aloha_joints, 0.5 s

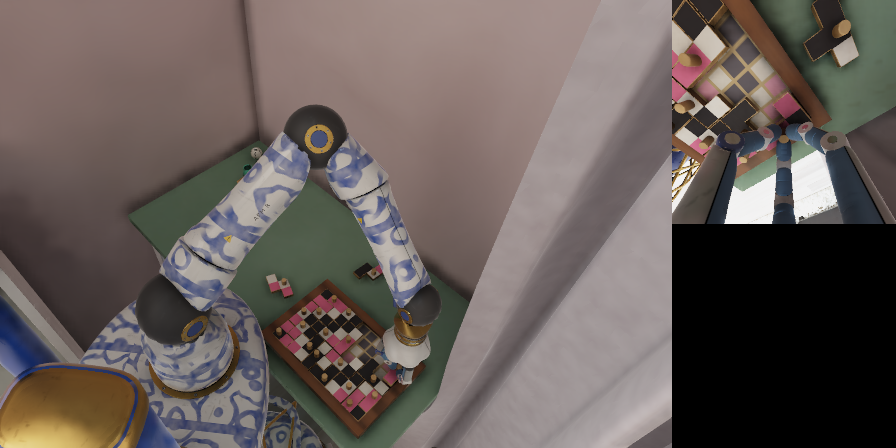R joints 38 52 -50 120 65 42 -24, 137 -383 811, 0 0 -100, -31 -95 0, 7, tips 0 -12 146, 10 5 146, -10 6 146. Torso joints 545. Base. Camera -306 -267 1784, 64 4 -77, 10 -99 3
[0.656, 0.910, -0.875, 2.093, 1.132, 0.732, -0.416, 0.05, 0.000, -0.012, 0.146, 0.010, 0.005, 0.146, -0.010, 0.006, 0.146, 0.545, 0.000, 0.000, 0.000]

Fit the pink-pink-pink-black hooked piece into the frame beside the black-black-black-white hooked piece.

[0.653, 0.916, -0.873, 2.095, 1.144, 0.731, -0.387, 0.00, 0.000, -0.004, 0.142, 0.001, 0.000, 0.140, -0.002, 0.000, 0.141, 0.545, 0.000, 0.000, 0.000]
